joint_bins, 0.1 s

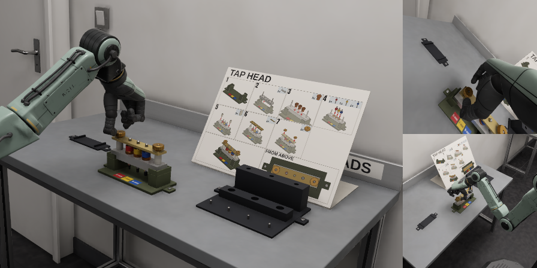R joints 1 9 119 15 -94 -19, 581 59 108, 0 0 -100, 91 40 0, 29, tips 21 22 132, 22 88 131, 8 53 89, -13 49 79. Torso joints 676. Camera -70 -858 453, 69 66 -29, 71 -71 6

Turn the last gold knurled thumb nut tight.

129 129 127 131 127 123 54 128 129 128 128 127 128 128 128 128 128 128 128 128
